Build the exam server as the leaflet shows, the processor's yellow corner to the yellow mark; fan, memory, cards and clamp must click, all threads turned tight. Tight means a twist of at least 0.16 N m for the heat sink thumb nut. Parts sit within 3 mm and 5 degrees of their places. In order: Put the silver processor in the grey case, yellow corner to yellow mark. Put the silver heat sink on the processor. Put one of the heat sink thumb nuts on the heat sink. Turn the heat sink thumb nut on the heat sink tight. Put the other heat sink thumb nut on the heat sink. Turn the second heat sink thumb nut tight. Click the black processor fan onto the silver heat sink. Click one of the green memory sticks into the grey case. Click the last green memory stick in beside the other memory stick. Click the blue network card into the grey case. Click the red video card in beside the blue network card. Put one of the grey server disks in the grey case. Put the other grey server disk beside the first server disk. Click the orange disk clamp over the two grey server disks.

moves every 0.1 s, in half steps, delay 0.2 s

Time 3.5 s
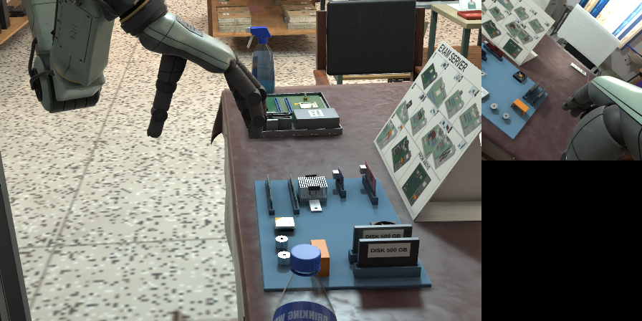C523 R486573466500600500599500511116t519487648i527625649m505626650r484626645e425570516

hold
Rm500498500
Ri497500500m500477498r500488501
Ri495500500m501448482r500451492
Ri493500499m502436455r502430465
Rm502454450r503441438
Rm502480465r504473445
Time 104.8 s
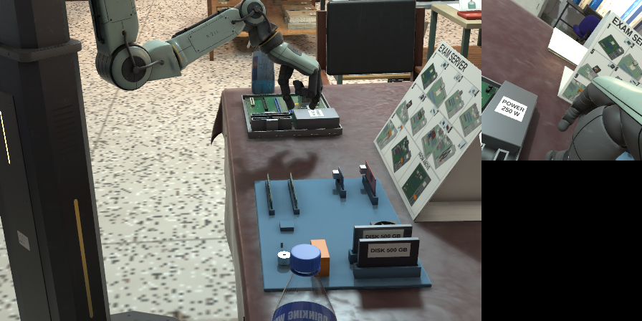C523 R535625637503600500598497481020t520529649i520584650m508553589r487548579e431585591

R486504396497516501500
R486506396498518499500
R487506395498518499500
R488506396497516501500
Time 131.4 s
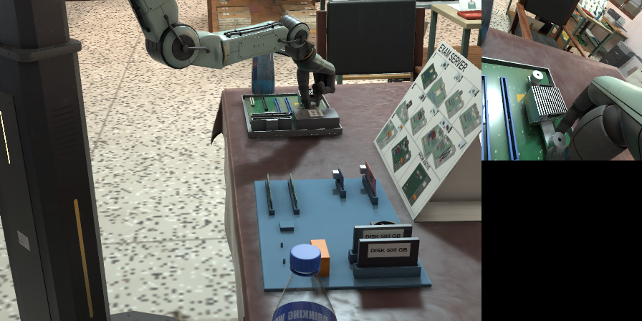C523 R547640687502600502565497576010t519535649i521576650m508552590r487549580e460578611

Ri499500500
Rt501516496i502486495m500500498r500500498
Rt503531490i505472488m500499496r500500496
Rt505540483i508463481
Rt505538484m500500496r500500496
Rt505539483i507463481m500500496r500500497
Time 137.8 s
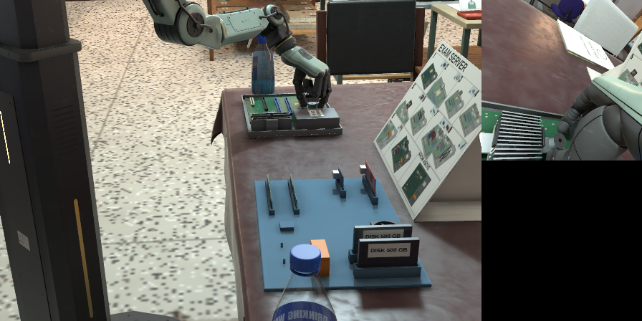C523 R547639687502600498593497464016t519531648i520580650m508552583r487550573e461572628

R500500500500462500500m499500503
R501500498500464500500
R498500496500466500500m500500502
R481500482503478499500m500500502
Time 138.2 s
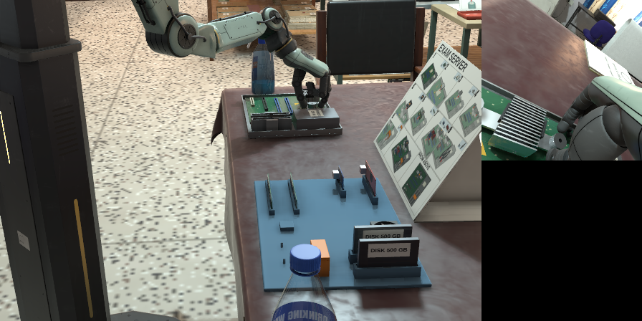C523 R547640687502600499600498496015t520532648i521580650m508552588r487548579e457576621

R464500471503494499500
R461500476
R465502491
R473502511i500495499
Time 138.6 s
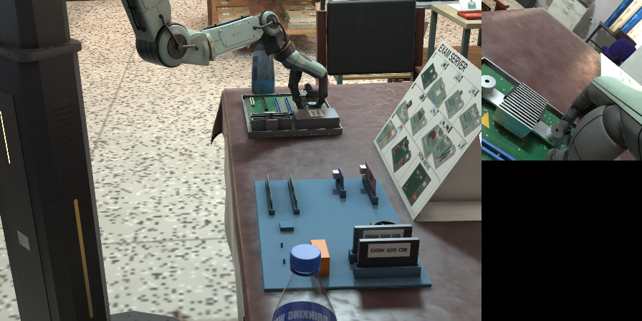C523 R542639683503600500600497506017t520532648i520584650m508553590r487548579e451580613

R480502525
R494500534i500497500
R507500543
R523502542
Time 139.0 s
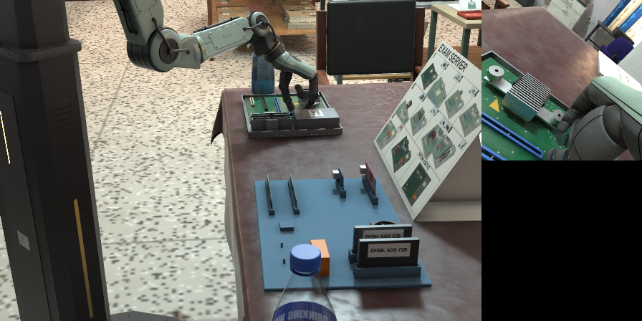C523 R537640684503600500600497505014t520532648i521577649m508552590r487548579e449580614

R535504526i499508502
R535502505i498509502
R528500490i499509502
R516498477i499506501
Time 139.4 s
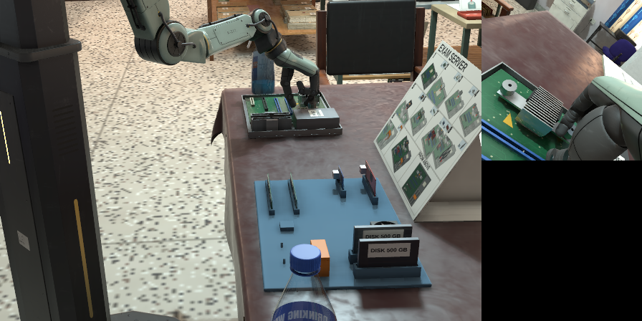C523 R543640691503600500600497506014t520532648i521577650m508553590r487548579e455577620

R506498473
R510500485i500499499
R517502500500498500500
R514500505500484500500i500497499
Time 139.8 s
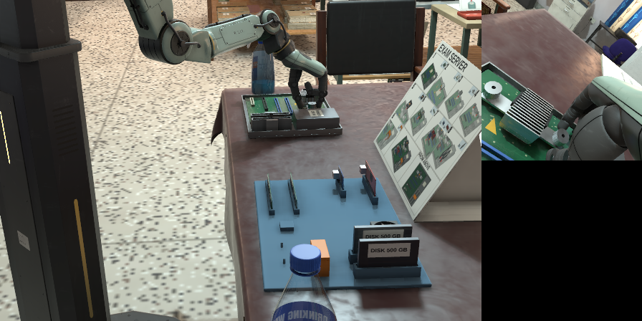C523 R545640686503600500600497506016t520532648i520583651m508553590r487548579e455578618

R505498503500472500500
R500498500500468500500
R498500499500466500500
R500500500500466500500
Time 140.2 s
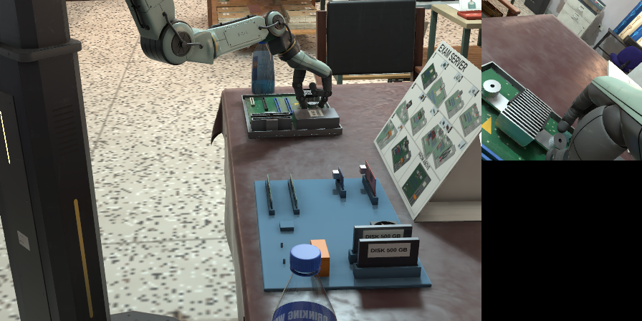C523 R547640687502600500598498520015t520532648i520580650m508553590r487548579e456578616

R502500501501466498500
R500500500501466498500
R498500499502466501500
R501500498502466501500
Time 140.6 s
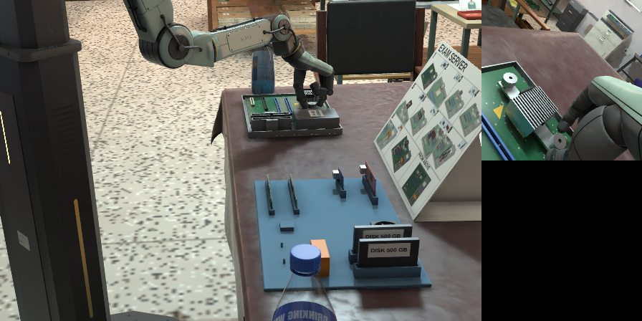C523 R547640687503600501587497549015t520532648i520580650m508553590r487548579e456579613

R501500498500466500500
R500500500500466500500
R500500500502468501500
R500500500502482501500
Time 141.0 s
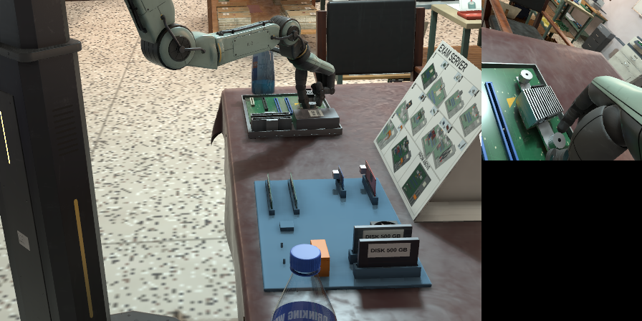C523 R547640687503600502571497570015t520532648i520580650m508553590r487548579e458578611

R500498500500494500500
hold
Rt500501500i500499500
Rt500504500i500496500
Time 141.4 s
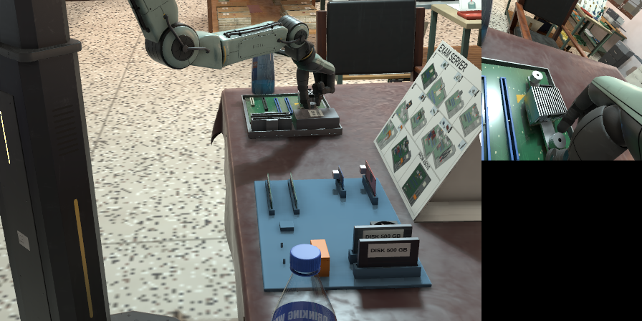C523 R547640687502600502565497576015t520532648i520580650m508553590r487548579e459578611

R500502500
Rt500504500i501496500
R500500500t500499500i501496500
Rt500498500i501496500
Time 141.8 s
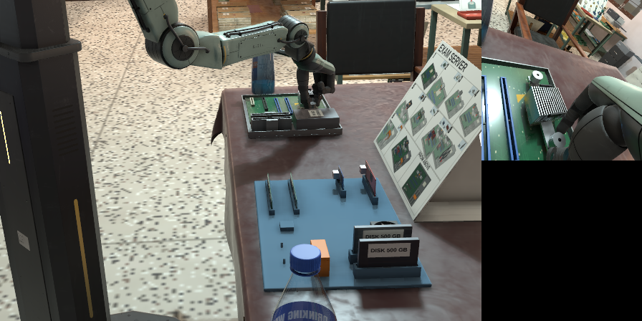C523 R547640687502600502565497576011t520535649i521576650m508552590r487548579e459578611

Ri500496500
Rt501509498i501493498m500500499
Rt502524493i503479492m500500496r500501497
Rt504537486i506467484r500500496
Rt505539483i507464481m500500496
Rt505539483i507463481m500500496r500500497
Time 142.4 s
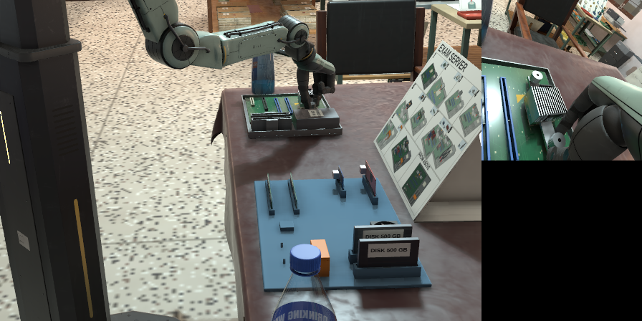C523 R547640687502600502565497576007t519536648i521572650m508553587r487549578e459578611

Rm500500496r500500497
Rm500500496r500500497
Rm500500496r500501497
Rt507538483m500500496r500501497
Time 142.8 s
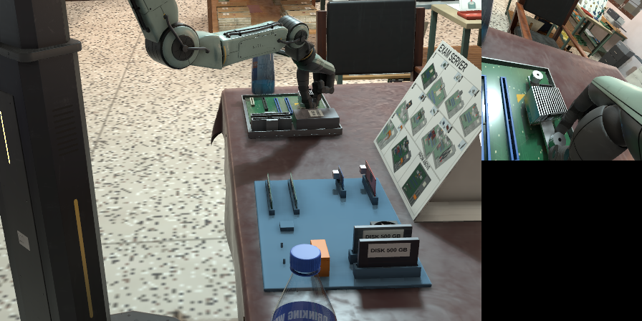C523 R547640687502600502565497576006t518538648i522572649m508553582r487549574e459578611

hold
Rm500501497r500501497
hold
R500500500499504502500
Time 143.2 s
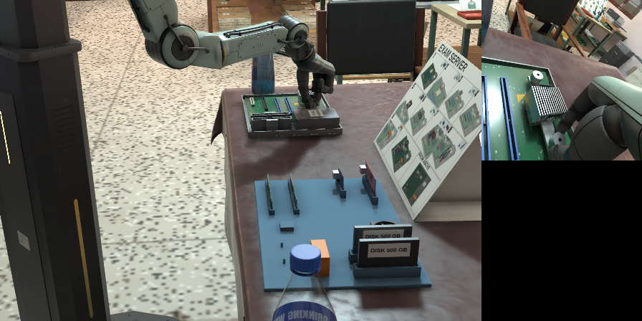C523 R547640687502600502565497576006t518538648i522572649m508553578r487549570e459578611

R500498500500522500500r500502499
R500498500500542500500
R500498500500550500500t508539483m500500499
R500498500500548500500
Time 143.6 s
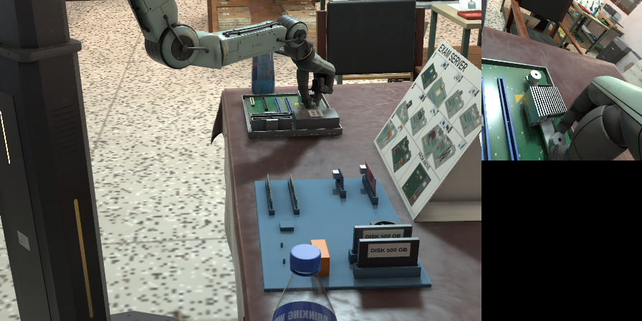C523 R547640687502600502574497568007t517538648i522572650m508554576r487551568e457579611

R500498500498530499500
R500498500498510499500t512538484i506464482
R501498498
hold
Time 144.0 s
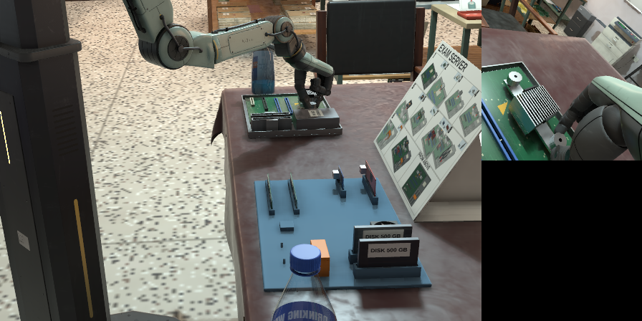C523 R547640687502600501590497545006t514538647i523571649m508554575r487552568e456579613

R501498498500502500500t513539483
R501500498500522500500
R500500500500542500500
R500498500500550500500
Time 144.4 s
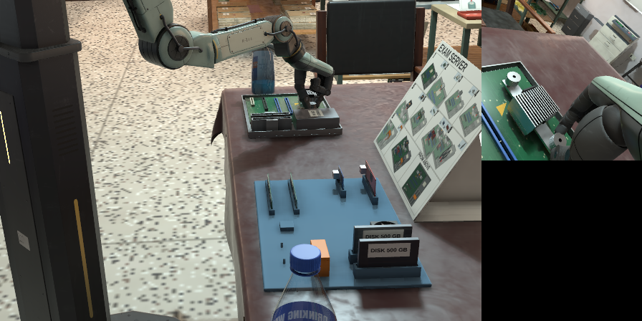C523 R547640687502600501591497542006t515538648i522571649m508554575r487552568e455579614

R500498500500542500500t514539483i507465483
R500498500498520499500
hold
hold
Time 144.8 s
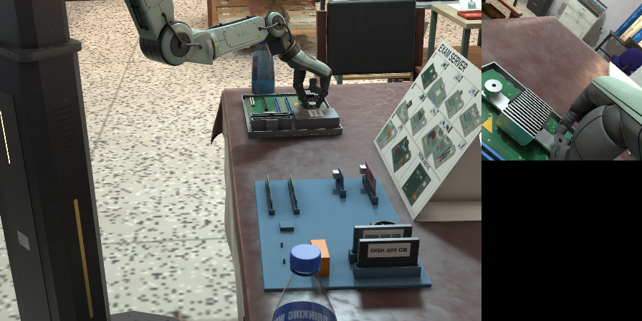C523 R547640687503600501599497511006t515538648i522571649m508554575r487552568e456577617

Rt516539483i507466483
hold
hold
R498498499
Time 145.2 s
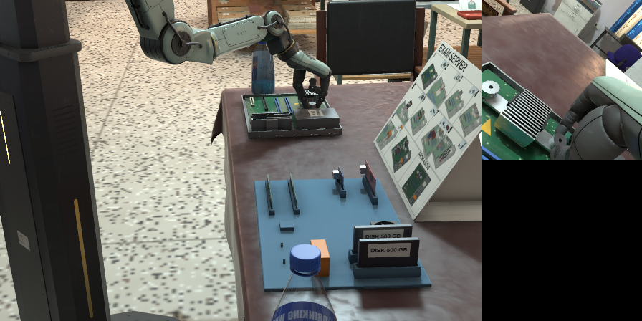C523 R547640687503600500599497512006t516538648i522571649m508554575r487552568e456577618

hold
hold
R500498500500528500500
R500498500500556500500
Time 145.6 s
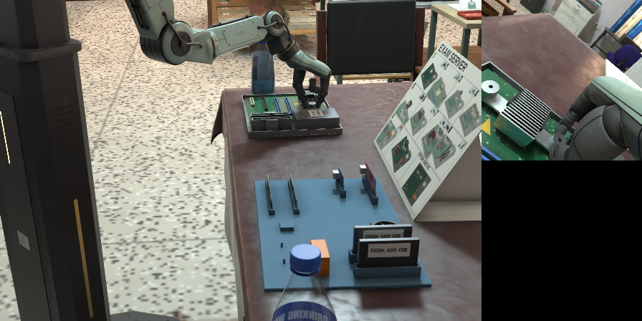C523 R547640687503600500599497512006t517538648i522571649m508554575r487552568e456577617

R499498502500558500500
R499498502500534500500
Rt516540482
hold
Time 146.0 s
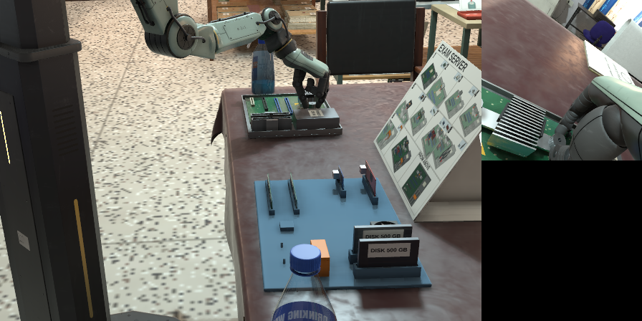C523 R547640687503600500598497478006t516538648i522571649m508554575r487552568e459574625

hold
R499498502499522502500
R499498502499538502500
R499498502500526500500
